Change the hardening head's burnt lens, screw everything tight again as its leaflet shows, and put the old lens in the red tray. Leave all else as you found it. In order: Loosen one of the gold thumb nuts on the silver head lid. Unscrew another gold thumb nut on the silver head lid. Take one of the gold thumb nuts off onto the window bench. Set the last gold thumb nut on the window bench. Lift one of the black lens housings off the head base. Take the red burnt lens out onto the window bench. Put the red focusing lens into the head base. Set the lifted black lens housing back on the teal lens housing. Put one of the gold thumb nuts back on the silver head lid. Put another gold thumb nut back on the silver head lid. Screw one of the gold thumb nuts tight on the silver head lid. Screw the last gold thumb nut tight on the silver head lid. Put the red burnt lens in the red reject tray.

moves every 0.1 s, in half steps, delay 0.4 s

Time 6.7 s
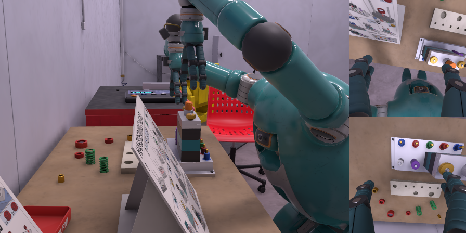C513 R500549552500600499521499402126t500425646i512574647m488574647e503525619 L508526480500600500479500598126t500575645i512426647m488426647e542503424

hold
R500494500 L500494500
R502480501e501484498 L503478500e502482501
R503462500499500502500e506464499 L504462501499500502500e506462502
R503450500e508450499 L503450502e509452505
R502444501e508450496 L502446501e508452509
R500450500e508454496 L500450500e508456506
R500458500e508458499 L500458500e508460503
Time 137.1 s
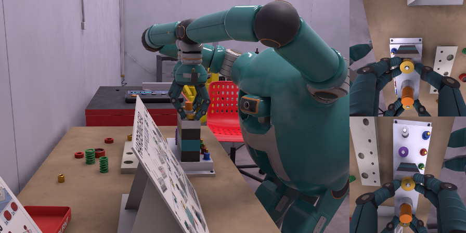C513 R508554533500600500595500530024t500478645i512518646m488520646e478503602 L510555506500600500401500489023t500521644i512480646m488482646e552491445

Rt500516493i500489496m500488496 L502500501t500482492i500513495m500514495
R502498501t500511496i500493498m500492498 Lt500481492i500513495m500514495
R502498501500500500500
R502498501500506500500 L502498501500506500500
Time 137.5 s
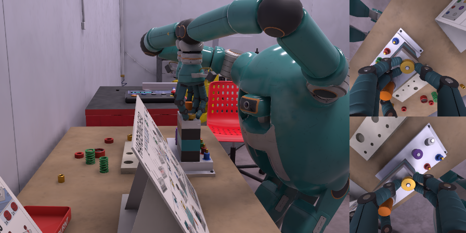C513 R508554533500600501550499587021t500480645i512517646m488518646e477507600 L510555506500600500434500425020t500520645i512482646m488483646e554486446

R502500501500536500500 L502498501500536500500t500482493m500512496
R502500501500572500500e504482508 L502498501500572500500
R502500501500594500500t500510497m500493498 L502500501500594500500e494516495
R502498501499602502500i500494499 L502500501500604500500t500483493i500512496
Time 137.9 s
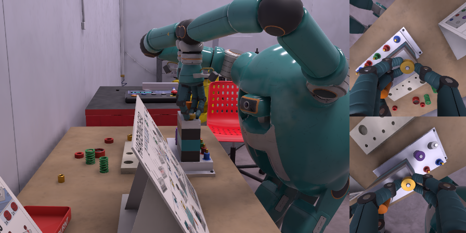C513 R508554533500600500543500590019t500481645i512516645m488517646e477508600 L510555506500600500440500420017t500519644i512483645m488485645e554486446

R502500501502606501500 L502498501500608500500t500484494i500511497m500511496
R500500500502608501500i500494498e505478504 L500498500500608500500t500485494
R500500500500608500500 L500500500502608501500i500510496m500510496
R500500500500606500500t500508497i500495498m500494498e509476505 L500500500502606501500t500489496i500508497m500508497
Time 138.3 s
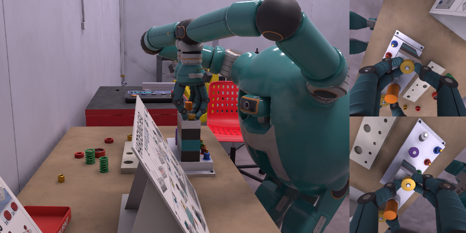C513 R508554533500600500579500561019t500481645i512516645m488517646e478505601 L510555506500600500410500456017t500519644i512483645m488485646e553488445

R500500500500598500500t500503499i500498499m500498499 L500500500500598500500t500496499i500503499m500503499e497514495
R500500500500580500500t500499500i500501500m500501500 L500498500500580500500t500501500i500499500m500499500
R500500500500516500500t500498500i500502500m500502500 L498500499500516500500t500502500i500498500m500498500
R498500499500446500500t500497500i500503500m500502500 L498500499500446500500t500502500i500498500
